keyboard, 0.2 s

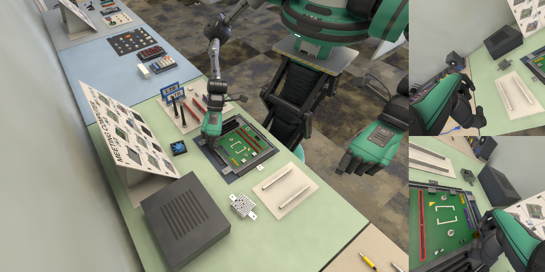R 14 687 502, -1 100 -1, -21 -1 -98, 14, tips 17 26 106, 18 68 108, 7 43 74, -10 40 66, -21 40 59. L 337 489 273, -1 100 0, 74 1 67, 24, tips 17 -20 107, 16 -74 108, 6 -44 74, -10 -40 66, -21 -39 59. Base. Camera 703, -4 79 61, 100 5 0

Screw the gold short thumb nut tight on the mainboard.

R> f2 w1
